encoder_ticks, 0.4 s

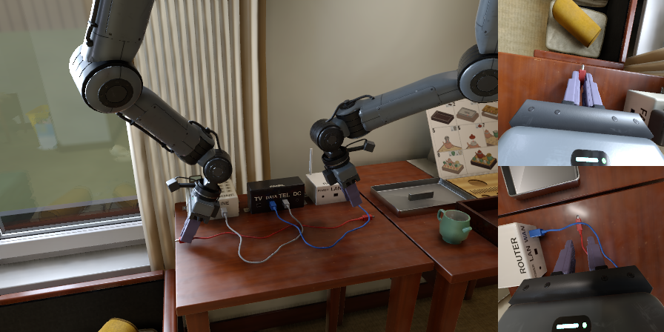R joints 10 16 -53 75 -39 -87 -2, 302 -154 77, 0 -41 -91, -100 0 0, 26. L joints 17 31 -65 69 -40 -68 4, 304 303 30, 1 45 -89, 100 -2 1, 12. Torso joints 672. Base. Camera -493 269 545, 91 -16 -39, -19 -98 -4
2159,2227,1446,2905,1606,1058,2025,26,2238,2396,1304,2835,1595,1279,2092,12,672,0,0,2048

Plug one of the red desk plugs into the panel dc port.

2177,2182,1422,2868,1623,1046,2030,26,2240,2451,1305,2869,1567,1305,2110,0,672,0,0,2048
